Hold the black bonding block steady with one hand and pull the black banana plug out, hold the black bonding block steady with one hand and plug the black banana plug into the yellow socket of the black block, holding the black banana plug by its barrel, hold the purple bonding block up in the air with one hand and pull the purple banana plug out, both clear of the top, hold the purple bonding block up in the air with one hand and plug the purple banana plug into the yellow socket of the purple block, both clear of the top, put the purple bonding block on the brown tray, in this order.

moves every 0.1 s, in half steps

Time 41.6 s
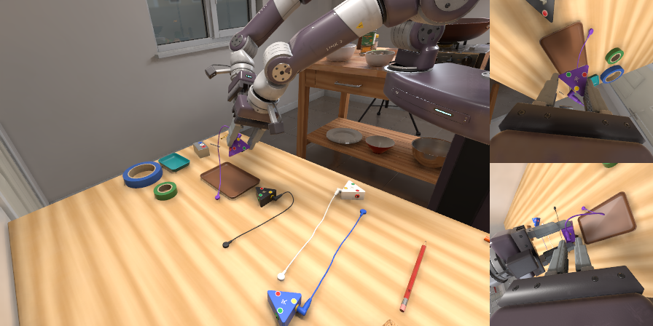C531 R492565408490573433457558569018e556485451 L493576399459587527410466473048e580500372

R497484576 L502498498486516502500
R494494580500500498540 L502500500478528501500
R492498582500500498540 L502502500471536502500
R492500582500500500540 L500504500465540503500
R492500580500500500540 L498506500463544505500
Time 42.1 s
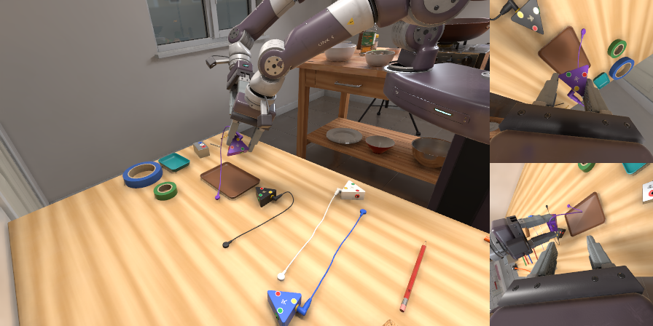C531 R490563429490573433457558569058e556486463 L492577399463591518408461505047e578501374

R494502580500500500536 L496508501463544505500
R492502580 L494510501465544505500
R493502572 L491514503465542505500
R496502554e495518519 L490518501465542505500e483514522
R497500534e495516518 L490522502465544505500
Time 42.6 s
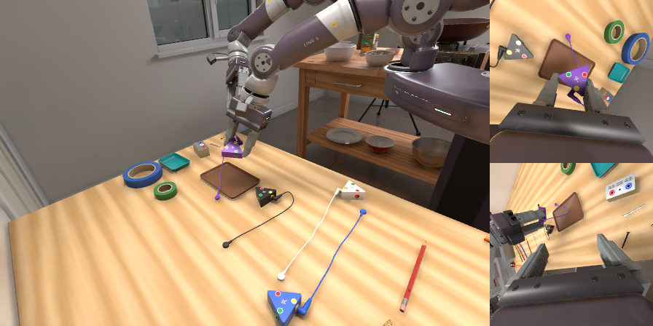C531 R488564449491573433457558569094e554491473 L490581400464593502421468552047e574505380

L490526502465544505500
L490532501465542505500
L490536501463542505500
L492540501463544505500
L494544501465544505500
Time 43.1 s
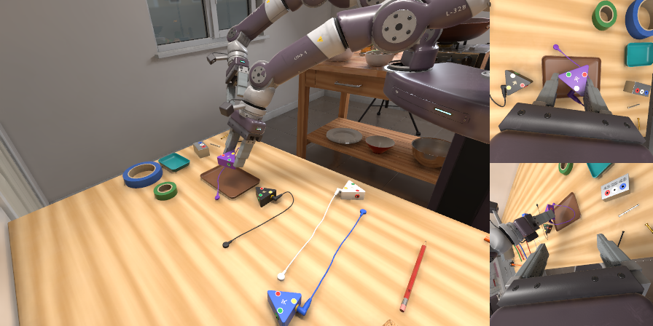C531 R488564450491573433457558569094e554492474 L487590400458590487451489586047e572513385

L496546499473536504500
L500544500483522504500
L502530500
L502514498
L502500498500500500500
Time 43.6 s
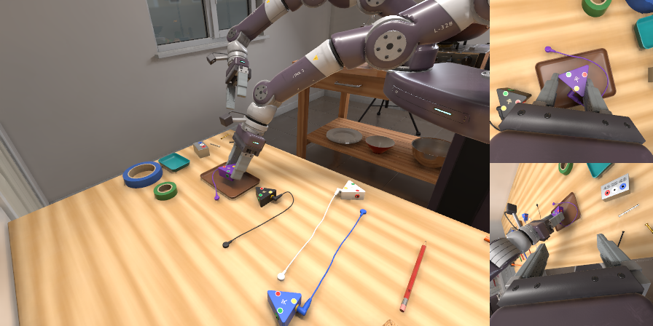C531 R488564450491573433457558569094e554492474 L486600401454587483467501594047e571520387

hold
hold
hold
hold
L503498496
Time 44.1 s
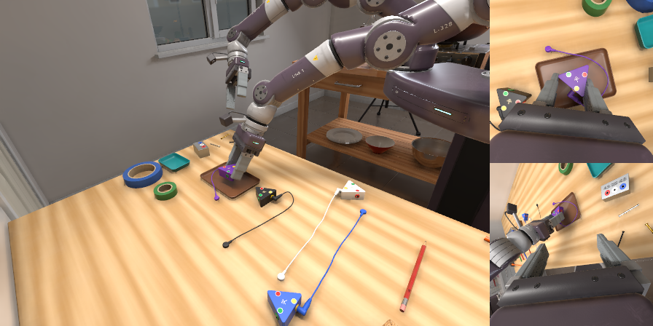C531 R488564450491573433457558569094e554492474 L486600401454587483467501594047e571520387

hold
L503496496
hold
hold
hold
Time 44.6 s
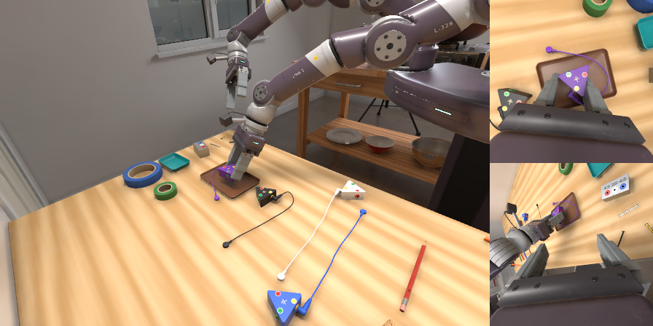C531 R488564450491573433457558569094e554492474 L486600400454587483467501594047e571520387

hold
hold
L502498498
hold
hold
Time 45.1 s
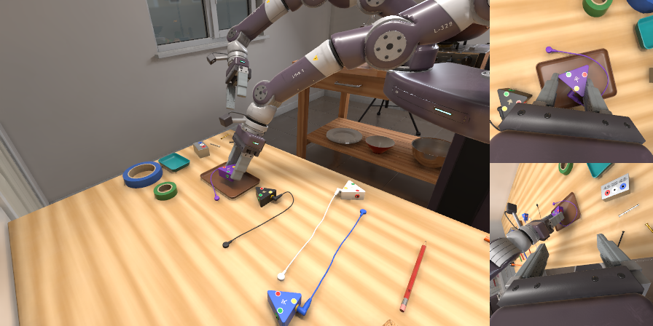C531 R488564450491573433457558569094e554492474 L486600400454587483467501594047e571520387

hold
hold
hold
hold
L502510498
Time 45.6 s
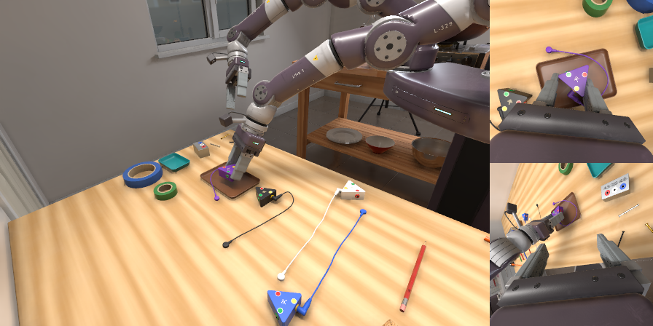C531 R488564450491573433457558569094e554492474 L486600400454587483467501594047e571520387

L502522498502500502500
L502522498
L502512498
L504504499
L504500501
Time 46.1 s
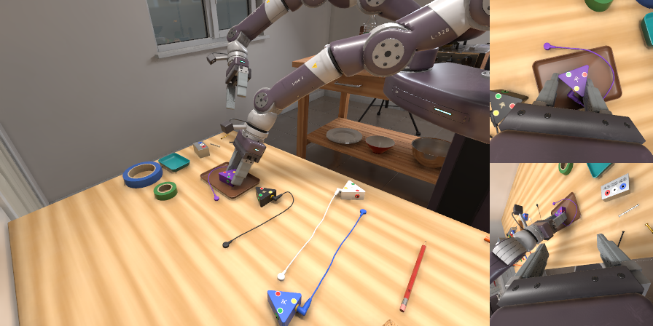C531 R488564450491573433457558569094e554492474 L486604400453587483467500594047e571523387

hold
L502500498
hold
hold
hold
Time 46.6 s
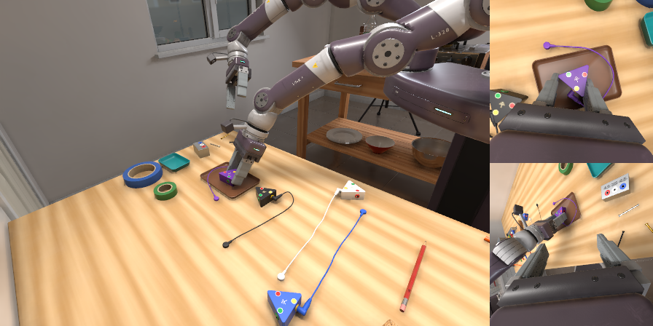C531 R488564450491573433457558569094e554492474 L486604400453587483467501594047e571523387

hold
L502500498500500500510
L502500498500500500508
L502498498
L506484499
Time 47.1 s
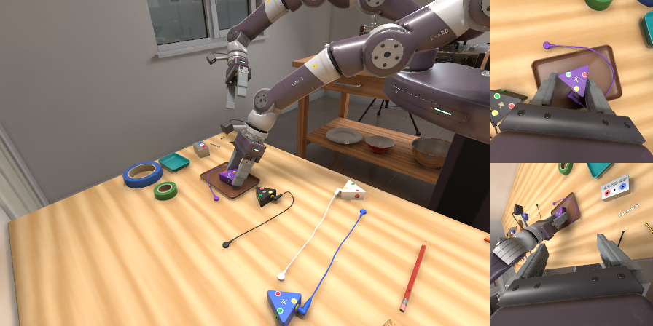C531 R488564450491573433457558569094e554492474 L486605400453587483467501594055e571523387

L512468500
L520446501
L531428498500500500538
L539420496
L546422493e540434490
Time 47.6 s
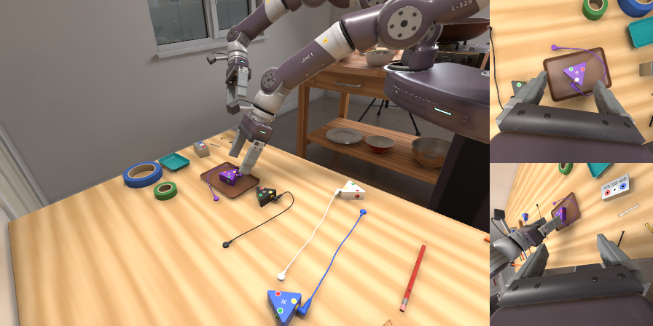C531 R488564450491573433457558569094e554492474 L491590400452586483467500594094e576509386

L544434490
L536450489
L524472491
hold
hold
